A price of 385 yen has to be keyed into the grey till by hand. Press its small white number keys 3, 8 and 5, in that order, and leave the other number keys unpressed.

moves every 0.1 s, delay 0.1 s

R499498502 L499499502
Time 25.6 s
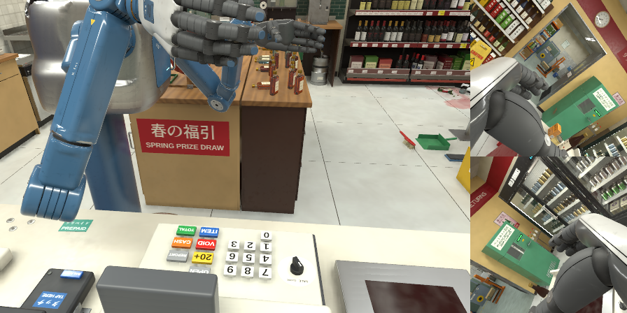C530 R505514396599512504504506400136t521485675i530648677m506649678r482650673l460647646e399605395 L553548531539507408408502461136t521515675i530352677m506351678r482350673l460353646e481637638

Rt510505502i500505498m500501500
Rt552537501i502521490m500513498r500506498l500501499
Rt582580481i505540476m500532493r498517494l496506496
Rt571615452i507548465m500549483r495541479l491514490
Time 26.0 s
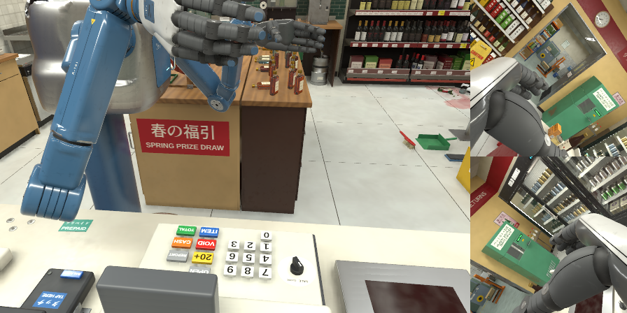C530 R505514396599512504504506400124t574519676i532666669m506664676r482657670l460646646e399604395 L553548532539507408408502461136t521515675i530352677m506351678r482350673l460353646e481637638

Rt514622433i506534473m501551472r494541477l485526478
Rt475587448i503517484m501534475r495534475l487524479
Rt473542474i502508492m501513488r498513489l492514486
Rt487511494i499503497m500499501
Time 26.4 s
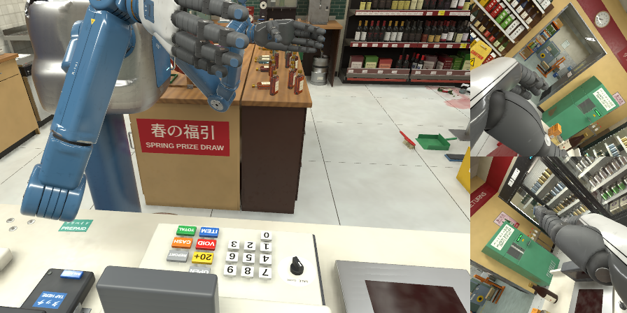C530 R505514396599512504504506400041t586643608i537696647m506715648r476702643l445670627e399605395 L553548531539507408408502461136t521515675i530352677m506351678r482350673l460353646e481637638

Rt498489509i490471522m499467522r500487511l499499500
Rt491469518i486420538m499393523r504421528l503467519
Rt476450516i490386529m502359473r508368493l515411511
Rt458439501i497410509m503391434r509378445l522392469
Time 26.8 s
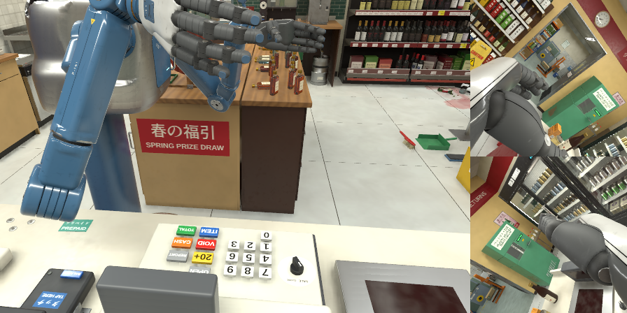C530 R505514396599512505504506400000t573616625i523623682m505606670r478619670l451629648e399605395 L553548531539507408408502461136t521515675i530352677m506351678r482350673l460353646e481637638

Rt458448490i500452497m504456437r508438426l517425442
R498499501t474469491i501486497l510476448
Rt488487496i500496499m500499493l504499478
Rt497498498i501495499m500500498r500500495l501501492
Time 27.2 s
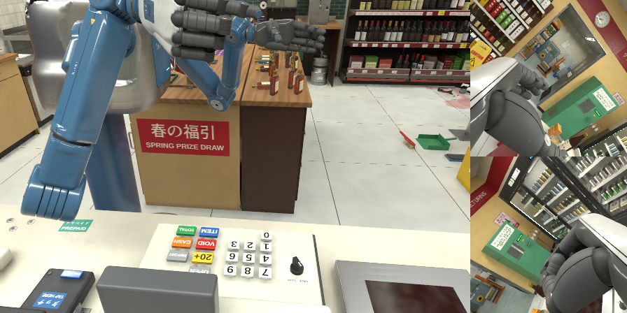C530 R505514396599512504504506400000t533565616i524573678m509562607r486557596l468555587e399605395 L553548532539507408408502461136t521515675i530352677m506351678r482350673l460353646e481637638

R501505500499501502500t498498498i500495498
R506516499498502506500t498498498
R510528497497504509500
R512537495497505512500e486498499
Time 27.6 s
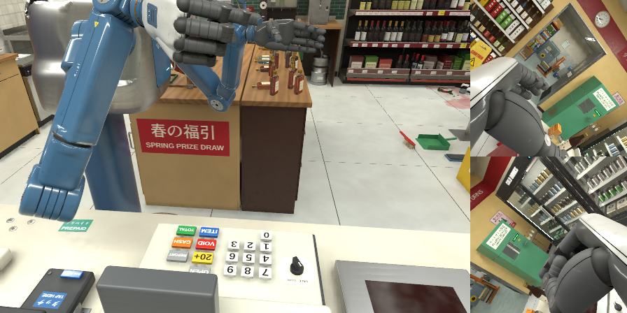C530 R508521394598519501501504400000t530563614i524568676m509562606r486557594l468555585e397605396 L553548531539507408408502461136t521515675i530352677m506351678r482350673l460353646e481637638

R511544494496506514500e483496498
R510548494495506516500e483494498
R507550495495506516500e484495498
R505551495495506516500e484493498
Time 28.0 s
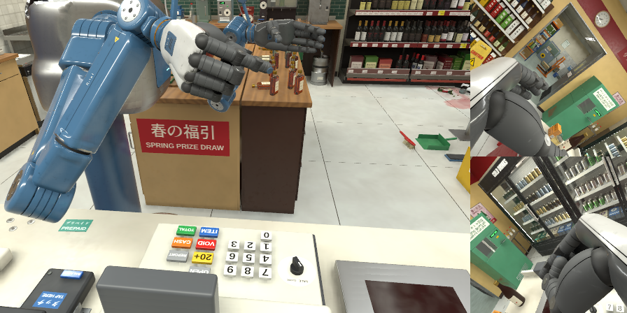C530 R512542391592539492492496400000t530562614i524568676m509562606r486557594l468555585e390604395 L553548531539507408408502461136t521515675i530352677m506351678r482350673l460353646e481637638

R503552496495505516500e484493498
R500551496494505516500e485492498
R497552496494505516500e485493498
R495552497494505516500e486492498
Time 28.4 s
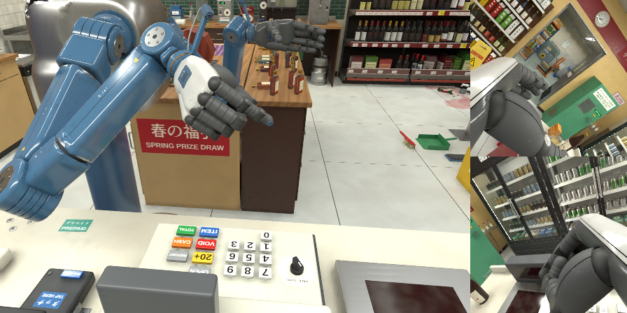C530 R512565388580557481487486402000t530562614i524568676m509562606r486557594l468555585e382602395 L553548531539507408408502461136t521515675i530352677m506351678r482350673l460353646e481637638

R493551497494504516500e487493499
R490551498494504515500e486493499
R488552499494504514500e486493499
R486551499494503514500e487493499
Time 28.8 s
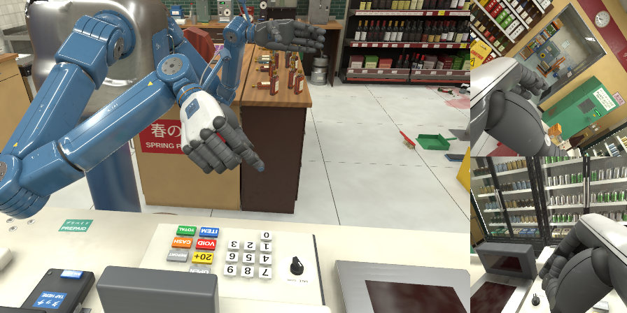C530 R508588386565570471486474405000t530562614i524568676m509562606r486557594l468555585e376600396 L553548531539507408408502461136t521515675i530352677m506351678r482350673l460353646e481637638

R486550500495502513500e488495500
R485548501495502511500e489496501
R486543502496502509500e490497502
R488538502497501507500e492499503
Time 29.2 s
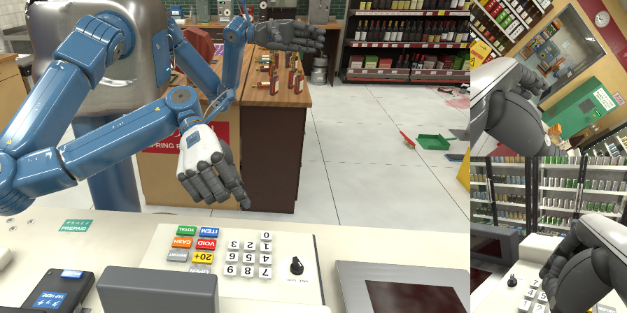C530 R502609385553577463488464407000t530562614i524568676m509562606r486557594l468555585e370599396 L553548531539507408408502461136t521515675i530352677m506351678r482350673l460353646e481637638

R491531502498500505500e493501503
R494526503499500503500e495503503
R496516503
R498507502
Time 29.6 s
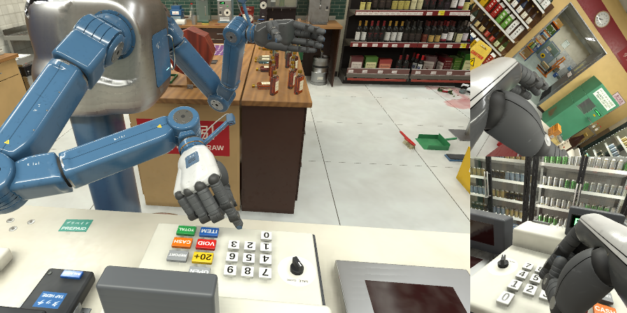C530 R499620386549578462489462408000t530562614i524568676m509562606r486557594l468555585e367600398 L553548531539507408408502461136t521515675i530352677m506351678r482350673l460353646e481637638

hold
hold
hold
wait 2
R498497502
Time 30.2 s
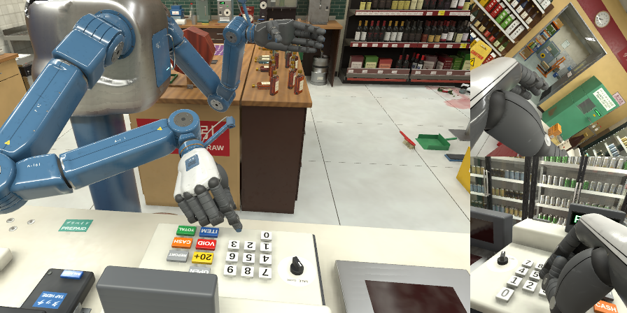C530 R499621386549578462489462408000t530562614i524568676m509562606r486557594l468555585e367600398 L553548531539507408408502461136t521515675i530352677m506351678r482350673l460353646e481637638

R498496502
hold
hold
hold
R495513498
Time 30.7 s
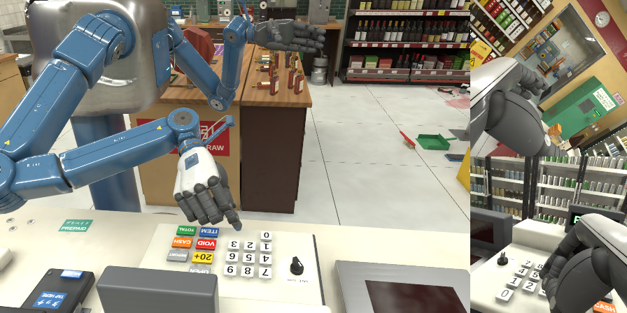C530 R499620386549578462489462408000t530562614i524568676m509562606r486557594l468555585e367600398 L553548532539507408408502461136t521515675i530352677m506351678r482350673l460353646e481637638

R492525495e487504506
R493528496e489504506
R497520499e496504504
R498511501
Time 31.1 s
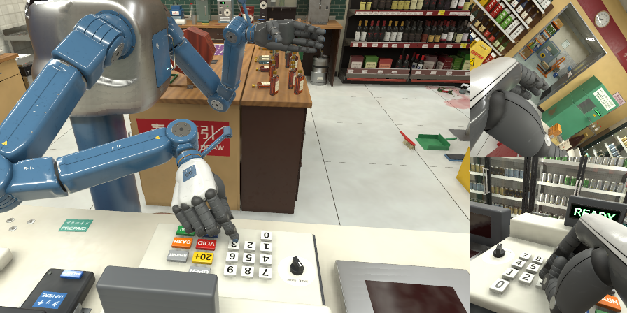C530 R497629384549578462489462408000t530562614i524568676m509562606r486557594l468555585e362602401 L553548531539507408408502461136t521515675i530352677m506351678r482350673l460353646e481637638

Ri499504502
R499503501
hold
R499501499i500501500
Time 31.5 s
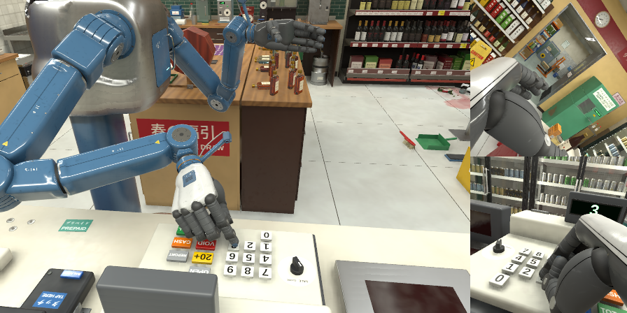C530 R497630385549578462489461408000t530562614i524569677m509562606r486557594l468555585e362602401 L553548532539507408408502461136t521515675i530352677m506351678r482350673l460353646e481637638

R500492497i500499500
R501483493i500501500e504493494
R507481480e506490491
R512487467i500499500e507490491
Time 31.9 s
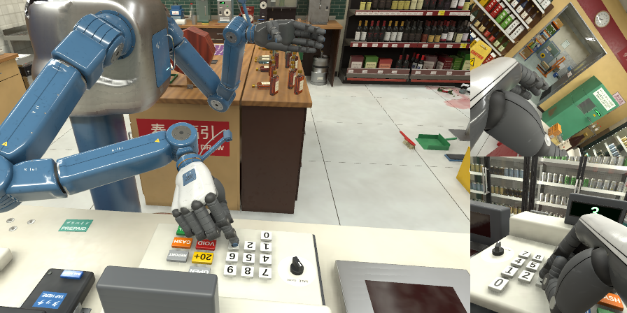C530 R497627382549578462489462408000t530562614i524569677m509562606r486557594l468555585e363600399 L553548531539507408408502462136t521515675i530352677m506351678r482350673l460353646e481637638

R514497460e507493493
R512504463e506495495
R507512477
R502516492499500500500
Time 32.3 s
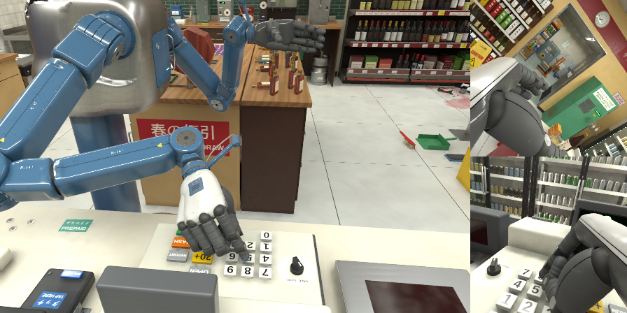C530 R503627366549579462490462408000t530562614i524568677m509562606r486557594l468555585e365598397 L553548531539507408408502461136t521515675i530352677m506351678r482350673l460353646e481637638

R499512501
R498504502
hold
hold
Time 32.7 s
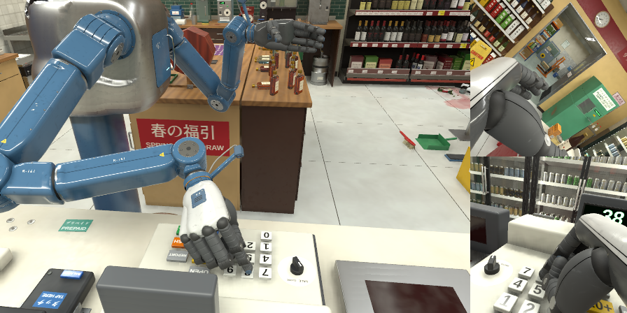C530 R504630366549578462490461408000t530562614i524569677m509562606r486557594l468555585e365599398 L553548532539507408408502461136t521515675i530352677m506351678r482350673l460353646e481637638

R499492503e503496497
R499483508i500498499e505495495
R501485520e509498495
R502496528e512503497
